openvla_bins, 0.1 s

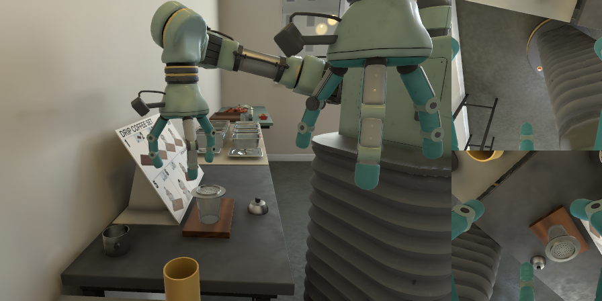R -76 23 539, 2 97 25, -30 -23 92, 100, tips 0 -58 147, 51 29 147, -51 29 147. L 152 0 307, 2 97 25, -59 -19 79, 142, tips 0 82 147, 71 -41 147, -71 -41 147. Base. Camera 386, -2 -97 -25

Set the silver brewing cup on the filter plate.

113 136 135 128 116 125 158 128 132 128 123 125 128 133 125 128 128 128 128 128 128 128 255 128 128 128 128 128 128 128 128 128 128 128 128
